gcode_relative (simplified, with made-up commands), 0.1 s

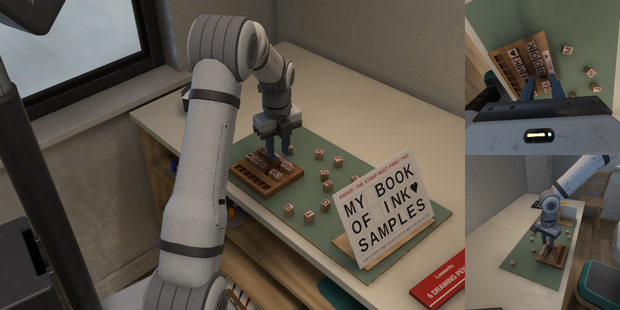R 485 365 72, 0 1 -100, 99 -10 0, 30. Camera -80 -481 876, 36 70 -62, 86 -51 -8

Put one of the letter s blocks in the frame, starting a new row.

G91 G1 X14.9 Y-19.1 Z-0.9 A-0.1 B0.0 C-4.4 S29.8
